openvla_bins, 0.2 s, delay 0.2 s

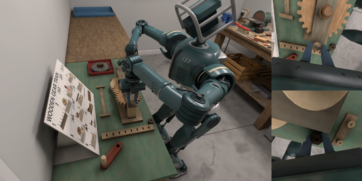R -39 -100 1196, -4 77 63, -71 -47 53, 29. L -18 47 822, -4 77 64, 97 -13 22, 25. Base. Camera 694, 4 -77 -63

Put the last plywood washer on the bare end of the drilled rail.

128 128 128 128 128 128 42 128 133 133 128 128 128 33 128 128 128
